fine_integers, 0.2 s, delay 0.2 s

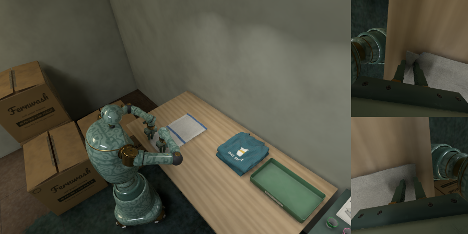R 363 -99 25, -29 1 -96, -96 0 29, 22. L 363 105 23, -28 1 -96, 96 0 -28, 22. Base. Camera -33 -1202 1428, 35 66 -67, 81 -57 -14
36331,-9912,2540,20713,-20639,-3104,2196,36299,10502,2334,-20633,-20636,2895,2200,0,0,0

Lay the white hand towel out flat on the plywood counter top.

33856,-9956,2539,21338,-21259,-1991,2195,33774,10429,2388,-21270,-21269,1845,2198,16,-1,0
